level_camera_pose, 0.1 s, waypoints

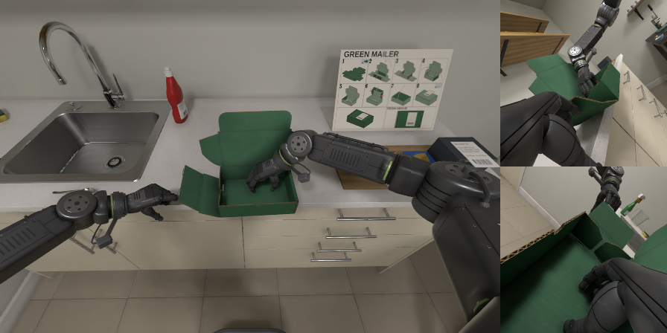R 41 526 385, 0 100 1, -100 0 -4, 44, tips 13 11 104, 18 67 105, 4 68 105, -10 68 102, -23 70 92. L -213 502 304, 46 86 24, -76 52 -39, 60, tips 12 11 103, 13 -88 104, 5 -37 62, -9 -33 55, -18 -32 51. Base. Head 0 48. Camera 1450, 0 74 67, 100 0 0
R510631346500600501400500496044t500500500i500500500m500500500r500500500l500500500 L447625326546586524424552461060t500500500i500500500m500500500r500500500l500500500 B500500500 E500500

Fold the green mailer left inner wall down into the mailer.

R510635346499600500400499496029t500510499i501500501m500503500 L450620331545588515416548473061i500495498
